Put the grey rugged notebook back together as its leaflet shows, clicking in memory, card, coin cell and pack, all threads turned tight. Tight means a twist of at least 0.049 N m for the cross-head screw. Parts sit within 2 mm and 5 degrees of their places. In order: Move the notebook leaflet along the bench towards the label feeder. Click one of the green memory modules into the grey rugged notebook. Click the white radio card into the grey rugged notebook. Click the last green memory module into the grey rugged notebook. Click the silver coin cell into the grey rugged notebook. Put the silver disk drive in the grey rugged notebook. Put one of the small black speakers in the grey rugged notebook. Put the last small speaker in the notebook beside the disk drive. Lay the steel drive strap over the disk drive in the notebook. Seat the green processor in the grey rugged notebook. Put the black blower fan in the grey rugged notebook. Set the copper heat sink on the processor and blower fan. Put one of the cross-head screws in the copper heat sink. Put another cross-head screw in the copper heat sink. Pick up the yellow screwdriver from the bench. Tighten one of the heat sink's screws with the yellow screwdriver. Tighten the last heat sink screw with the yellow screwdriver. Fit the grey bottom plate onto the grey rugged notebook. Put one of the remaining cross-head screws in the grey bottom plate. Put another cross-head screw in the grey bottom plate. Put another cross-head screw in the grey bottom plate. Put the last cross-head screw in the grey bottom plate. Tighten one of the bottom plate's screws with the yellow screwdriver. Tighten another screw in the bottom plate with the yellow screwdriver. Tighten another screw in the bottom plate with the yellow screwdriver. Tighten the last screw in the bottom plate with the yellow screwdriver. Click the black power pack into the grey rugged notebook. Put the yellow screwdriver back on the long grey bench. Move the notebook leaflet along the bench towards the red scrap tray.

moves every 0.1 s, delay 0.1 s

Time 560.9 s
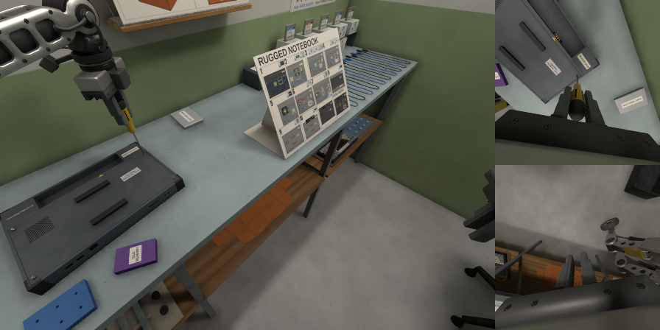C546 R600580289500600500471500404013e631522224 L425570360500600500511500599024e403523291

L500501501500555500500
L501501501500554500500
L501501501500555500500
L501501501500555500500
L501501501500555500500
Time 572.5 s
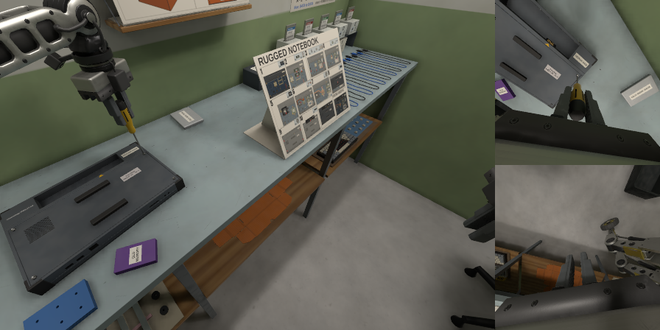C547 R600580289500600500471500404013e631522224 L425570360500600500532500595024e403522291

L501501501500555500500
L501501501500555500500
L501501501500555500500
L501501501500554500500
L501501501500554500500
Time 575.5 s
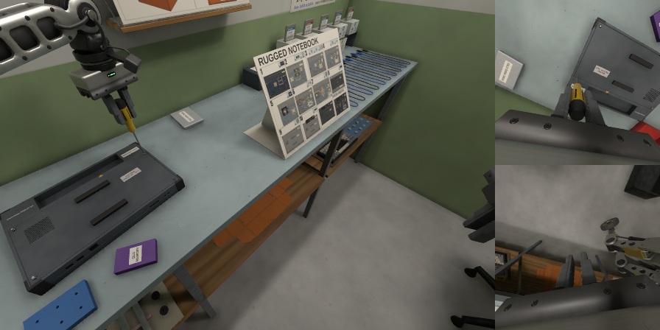C547 R600580289500600500471500404013e631522224 L426569360500600500461500408024e403521291

L500499501500446500500
L499500501500446500500
L500501501500445500500
L500500501500445500500
L499500501500445500500
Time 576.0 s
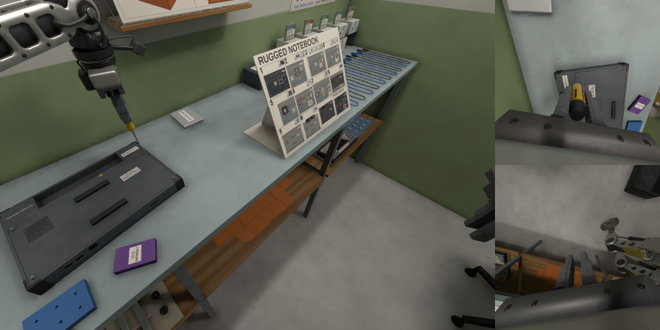C547 R600580289500600500471500404013e631522224 L426569360500600500558500418024e404521292

L499500501500446500500
L499500500500446500500
L499499500500445500500
L498500500500445500500
L498500499500445500500
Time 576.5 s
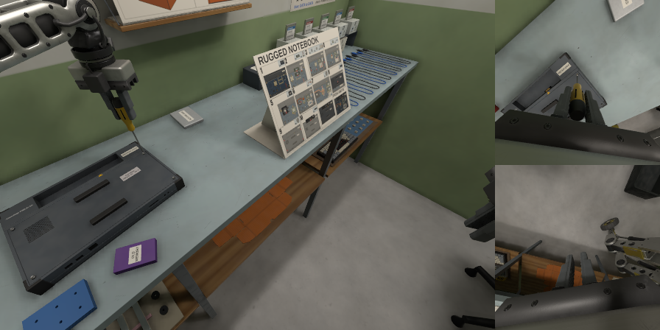C547 R600580289500600500471500404013e631522224 L425569360500600500600500496024e404521292

L499500499500445500500
L500500499500445500500
L500500499500446500500
L499500499500446500500
L499500499499445500500
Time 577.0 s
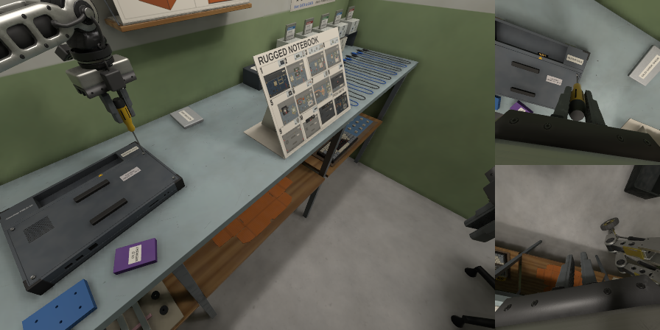C547 R600580289500600500471500404013e631522224 L425569360500600500556500583024e403521291

L499500499499449500500
L500499499500468500500
L500500499500488500500
L500503500
L501506501500500500500
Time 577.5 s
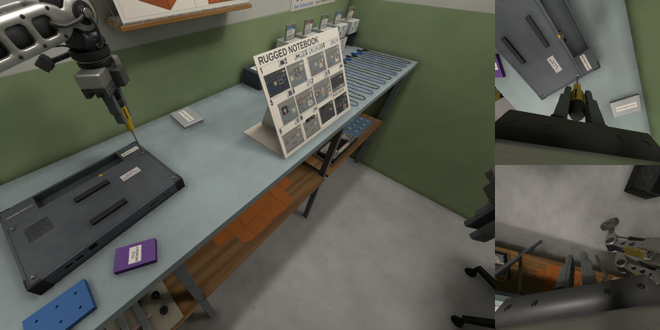C547 R600580289500600500471500404013e631522224 L424569359500600500490500599024e403522291

hold
hold
hold
L500501500500524500500
L500501501500548500500
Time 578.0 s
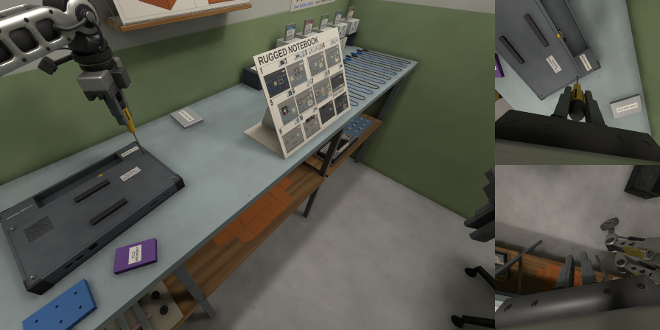C547 R600580289500600500471500404013e631522224 L425570360500600500493500600024e403522291

L500501501500557500500
L500501501500557500500
L500501501500558500500
L501501501500558500500e501497501
L501501501500558500500
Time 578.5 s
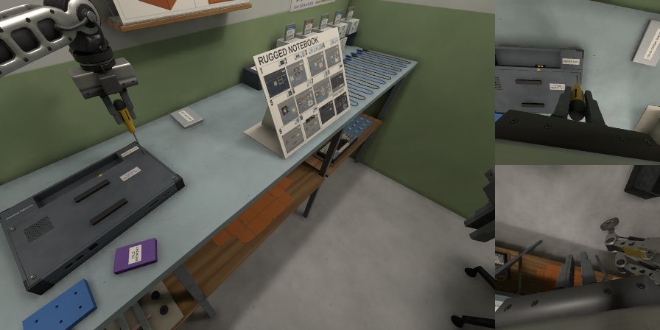C547 R600580289500600500471500404013e631522224 L425570360500600500584500555024e404522292

L501501501500558500500
L501501500500558500500
L501501500500558500500
L501501500500558500500
L501501500500558500500
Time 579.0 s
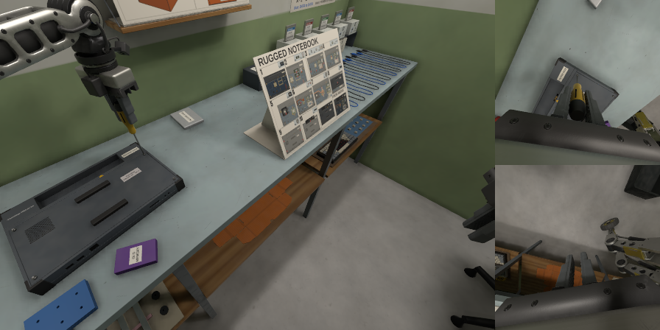C546 R600581289500600500471500404013e631522224 L425571360500600500588500452024e404522292

L501501500500559500500
L501501499500559500500
L500501499500559500500
L500501499500555500500
L500501500500535500500
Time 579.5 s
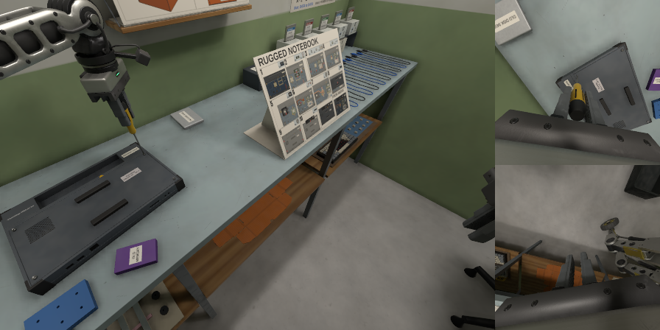C546 R600580289500600500471500404013e631522224 L426571360500600500501500400024e404523292

L500501500500514500500
hold
hold
L500501500500515500500
L500501500500530500500
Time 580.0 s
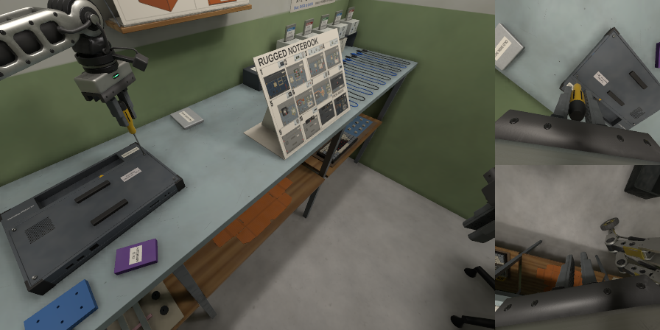C546 R600581289500600500471500404013e631522224 L426571360500600500478500403024e403523291

L500501500500537500500
L499501500500535500500
L499501500501521499500
L500501500501508499500
hold
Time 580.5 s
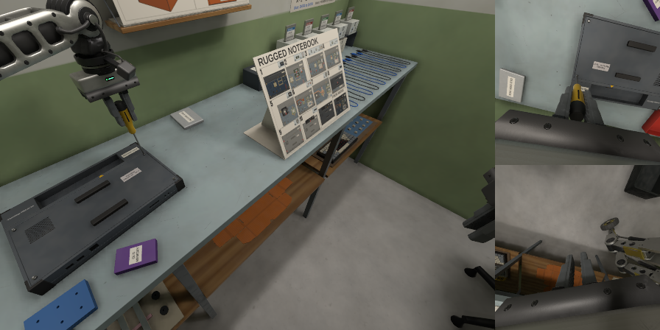C546 R600581289500600500471500404013e631522224 L426571359500600500433500426021e403523291

hold
L500501501500507500500
L500501501500511500500
L500501500500509500500
hold
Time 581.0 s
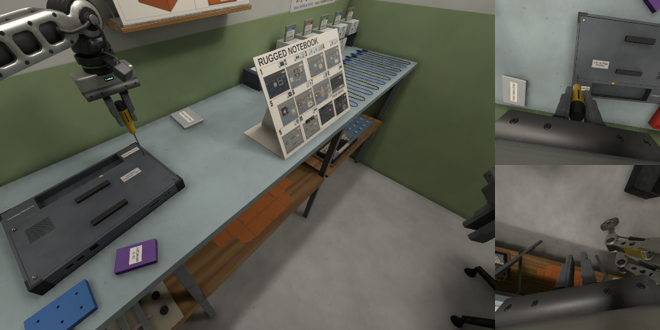C546 R600581289500600500471500404013e631522224 L426571359500600500426500432021e403523291

hold
L500501500500514500500
L499502500500526500500
L499502500500520500500
hold
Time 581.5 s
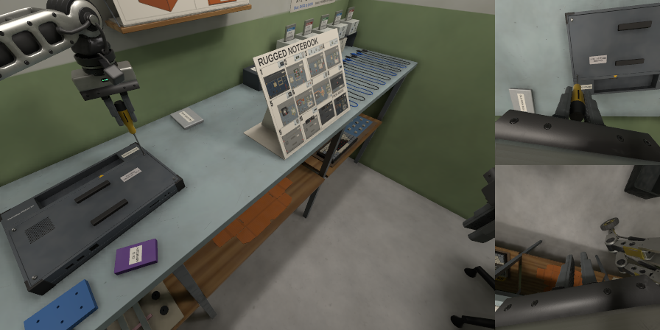C546 R600581289500600500471500404013e631522224 L425571359500600500413500451021e403523291

L500502501500503500500
hold
hold
hold
L499502500501515499500
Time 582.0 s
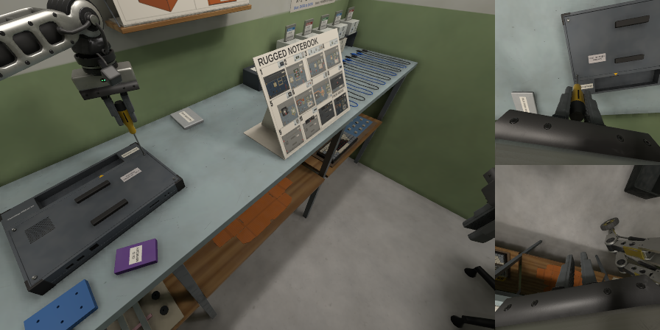C546 R600581289500600500471500404013e631522224 L426571359499600500412499453021e403523291

L499502500500526499500
L500502500500521500500
hold
hold
L501501501500492500500
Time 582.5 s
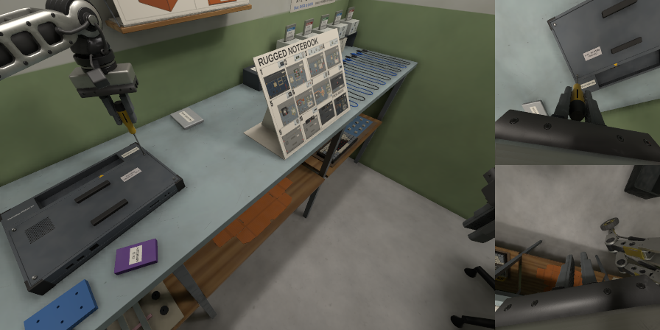C546 R600581289500600500471500404013e631522224 L425571359500600500403500476023e403523291

L501500501500484500500
L501498500500487499500
L500494500
L502487496500500499500
L505480490500503500500
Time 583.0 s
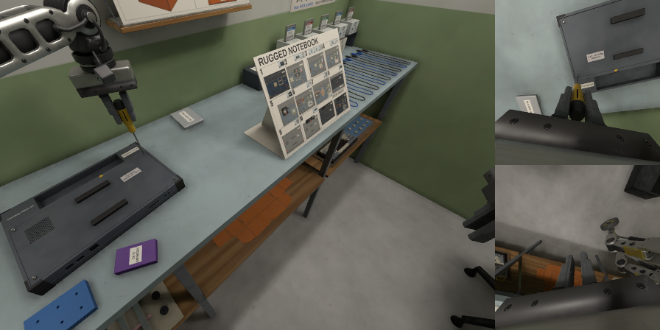C547 R600580289500600500471500404013e631522224 L426569359500600500408500461023e403522291

L511477479500509501500
L517476466500514500500e482488484
L523478454500519500500
L527480447499522500500
L527482447499522500500
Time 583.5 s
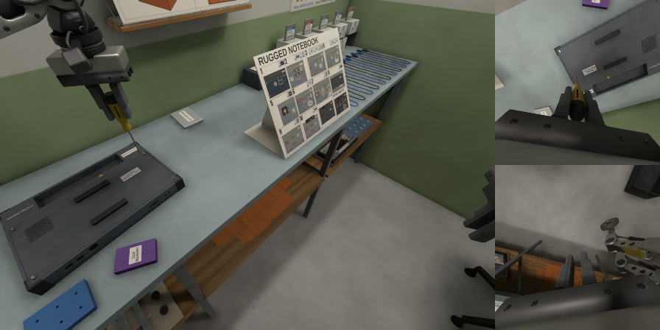C547 R600580289500600500471500404013e631522224 L434557342500600501401500484023e395517284

L524485452499519499500
L518489465499514499500
L511493478499509500500
L505497489499505500500
L502499497
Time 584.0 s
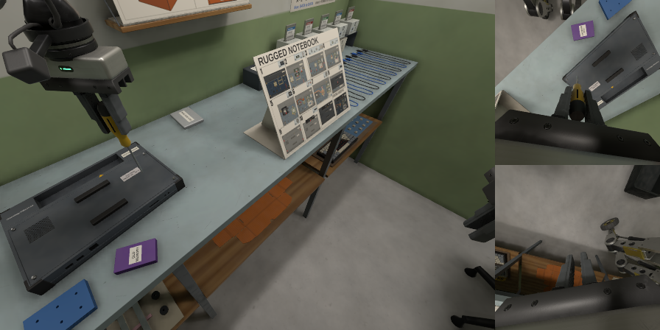C547 R600580289500600500471500404013e631522224 L444551324500600500401500510023e390516279

hold
hold
B500500501
B498500507
B495500519
L499500499 B491500533
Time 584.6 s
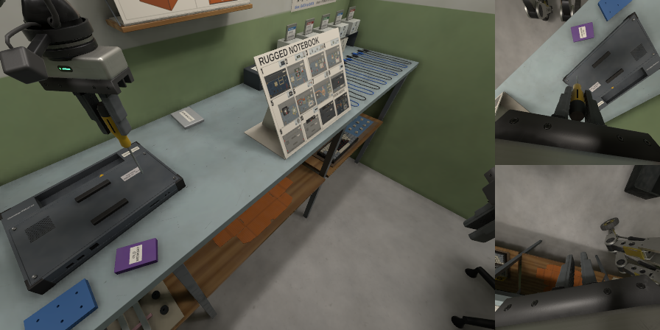C547 R600580289500600500471500404013e631522224 L444551323500600500401500512023e390515279

R499500500 B487499545
B484499556
R500500500 L500499499 B482499565
L499499499 B481499571
R499499501 B479499574
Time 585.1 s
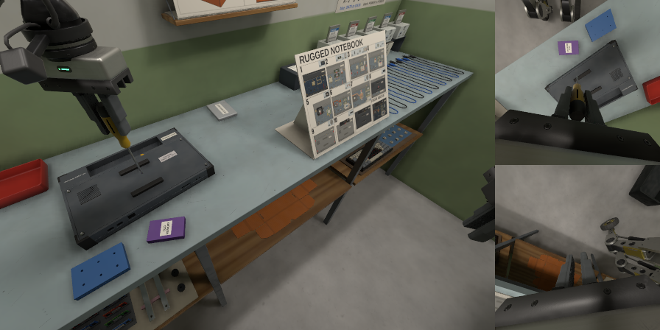C547 R600580289500600500471500404013e631522224 L444551323500600500401500512023e390516278

B479499575
R500500500 B480498573
B481498569
B483499562
B485500553
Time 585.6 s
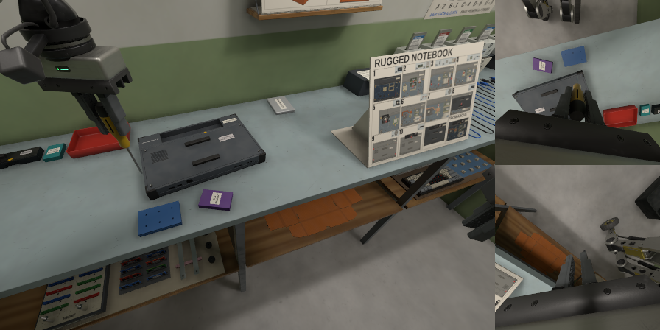C547 R600580290500600500471500404013e631522227 L444551322500600500401500512023e389516275

R500500499 B489500542
L501500501 B492500529
B496499515
R501500500 L502500501 B499500506
B501500506
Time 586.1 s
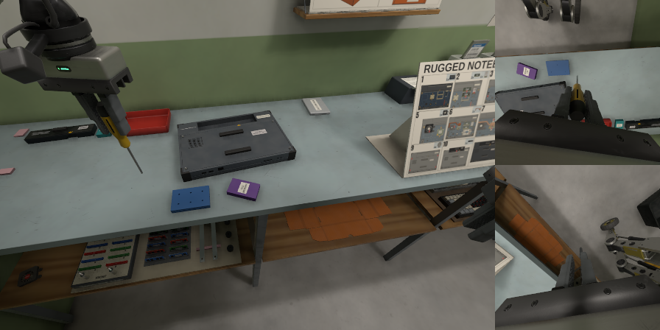C546 R600580289500600500471500404013e631522224 L444551323500600500401500512023e390516279

B501500513
R500500500 B502500521
R500500500 L499500500 B503500529
B503500536
B504500542
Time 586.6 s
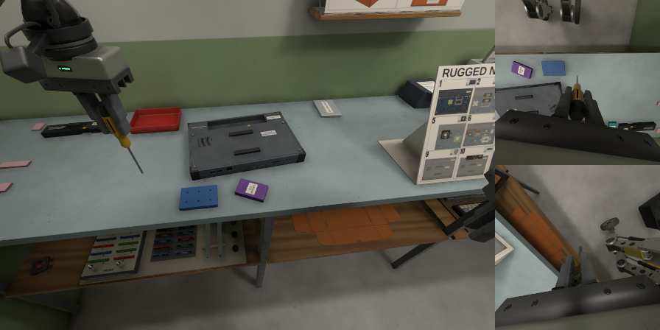C546 R600580289500600500471500404013e631522224 L444551323500600500401500512023e390515279

L500500499 B504500548
B505500554
R499500501 B506501559
L499500500 B506501564
L499500500 B506501569
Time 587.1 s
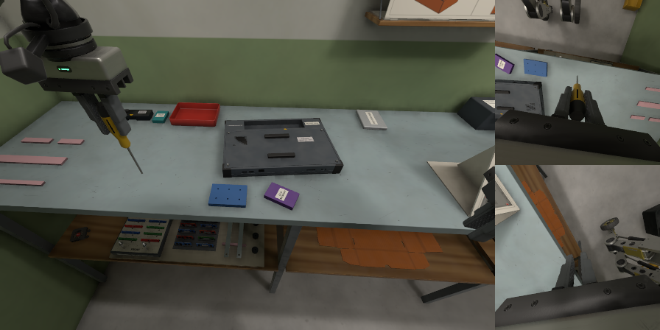C546 R600580289500600500471500404013e631522224 L444551323500600500401500512023e390516279

B507500573
B508500577
B508500579
B508501582
B508501583
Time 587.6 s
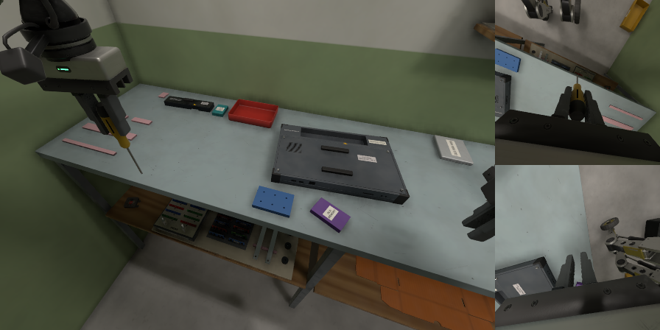C547 R600580289500600500471500404013e631522224 L444551323500600500401500512023e390516278

B508501584
B508501585
R500500500 B508501585
B507500584
B507500582
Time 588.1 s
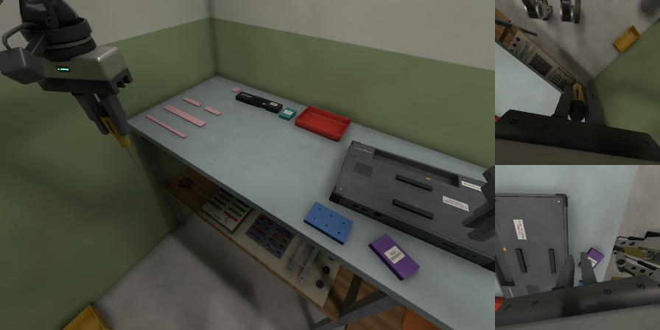C547 R600580289500600500471500404013e631522225 L444551323500600500401500512023e390516278

B507500580
B508501577
B507501573
B507501569
B506500565
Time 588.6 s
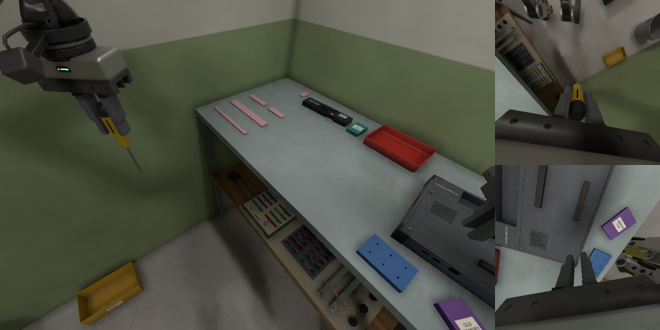C547 R600580289500600500471500404013e631522224 L444551323500600500401500512023e390516278

B506500561
B505500556
B505500550
R501500499 B504500543
B503500536
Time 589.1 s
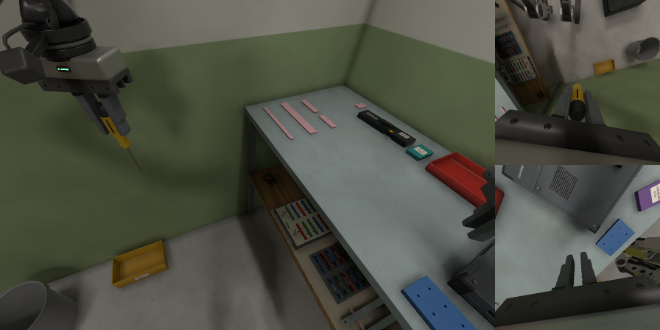C547 R600580289500600500471500404013e631522225 L444551323500600500401500512023e390516278

B503500529
B502500523
L501500501 B502500516
R500500499 B501500508
B503500503
